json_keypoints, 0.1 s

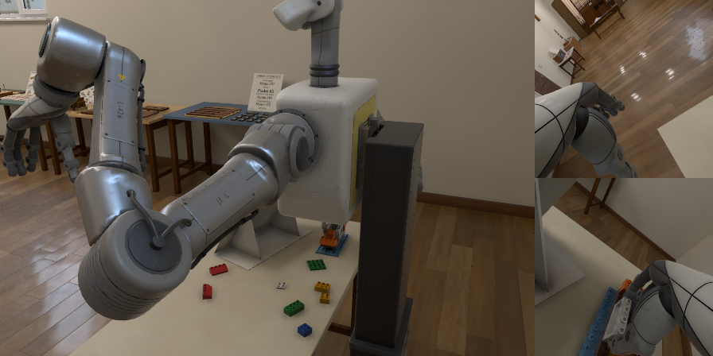R 222 -662 84, 0 -1 -100, -3 -100 1, 38, tips 13 14 134, 17 87 135, 7 49 68, -11 47 60. L 402 450 667, 0 0 -100, -100 0 0, 104, tips 9 10 133, 25 -112 135, 6 -113 135, -11 -113 131. Base. Camera -241 974 917, 38 -86 -34, -92 -40 -2
{"right": {"points": [221.7, -660.7, 203.6, 223.0, -632.7, 83.4, 221.1, -690.3, 83.8], "thumb": [12.6, 13.9, 133.7], "index": [16.7, 87.0, 135.2], "middle": [7.0, 48.6, 67.6], "ring": [-10.7, 47.1, 60.2]}, "left": {"points": [401.8, 450.3, 786.7, 340.2, 450.0, 666.6, 463.9, 450.0, 666.9], "thumb": [8.8, 10.0, 133.1], "index": [24.9, -112.4, 134.9], "middle": [6.5, -112.6, 135.3], "ring": [-11.3, -113.2, 131.3]}, "base": [0.0, 0.0, 0.000]}

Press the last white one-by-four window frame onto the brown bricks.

{"right": {"points": [220.9, -660.2, 195.0, 221.8, -639.5, 74.9, 220.4, -681.9, 75.1], "thumb": [13.6, 45.5, 127.7], "index": [19.8, 57.0, 129.2], "middle": [7.0, 47.8, 68.2], "ring": [-10.7, 47.2, 60.1]}, "left": {"points": [401.6, 450.7, 786.4, 340.0, 450.6, 666.3, 463.7, 450.6, 666.6]}}
